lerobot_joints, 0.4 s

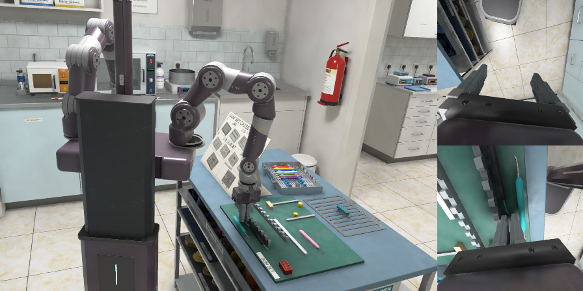R joints 99 31 53 106 -1 -10 -122, 25 -419 31, 0 0 -100, -40 92 0, 9. L joints -7 12 35 106 0 27 7, 386 148 199, 0 0 -100, 0 100 0, 94. Torso joints 836. Base. Camera -1173 -322 776, 93 1 -36, 4 -100 7
{"right_j1.pos": 98.9, "right_j2.pos": 30.8, "right_j3.pos": 53.2, "right_j4.pos": 105.8, "right_j5.pos": -0.7, "right_j6.pos": -9.9, "right_j7.pos": -121.8, "right_grip.pos": 9, "left_j1.pos": -7.0, "left_j2.pos": 12.2, "left_j3.pos": 34.6, "left_j4.pos": 105.9, "left_j5.pos": 0.1, "left_j6.pos": 27.3, "left_j7.pos": 7.0, "left_grip.pos": 100, "t1.pos": 835.8, "forward.pos": 0.0, "left.pos": 0.0, "turn_left.pos": 0.0}

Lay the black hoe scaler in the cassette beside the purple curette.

{"right_j1.pos": 102.2, "right_j2.pos": 32.6, "right_j3.pos": 52.4, "right_j4.pos": 103.3, "right_j5.pos": -0.8, "right_j6.pos": -8.6, "right_j7.pos": -125.0, "right_grip.pos": 10, "left_j1.pos": -7.0, "left_j2.pos": 12.2, "left_j3.pos": 34.6, "left_j4.pos": 105.9, "left_j5.pos": 0.0, "left_j6.pos": 27.3, "left_j7.pos": 7.0, "left_grip.pos": 100, "t1.pos": 835.7, "forward.pos": 0.1, "left.pos": 0.0, "turn_left.pos": 0.0}
